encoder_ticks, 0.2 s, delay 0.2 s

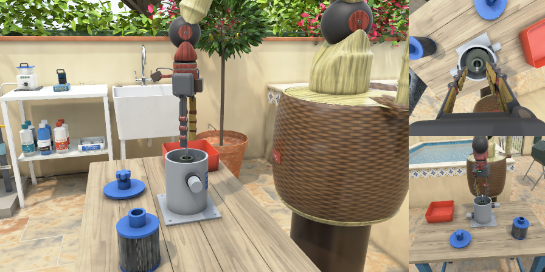R joints 1 9 39 108 1 23 -165, 471 -9 1023, 0 0 -100, -30 -95 0, 50. Torso joints 398. Camera 549 844 1291, -14 -94 -30, -99 15 0
2064,2154,2497,3275,2055,2311,174,50,398

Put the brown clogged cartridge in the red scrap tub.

2063,2166,2505,3268,2047,2295,183,50,398
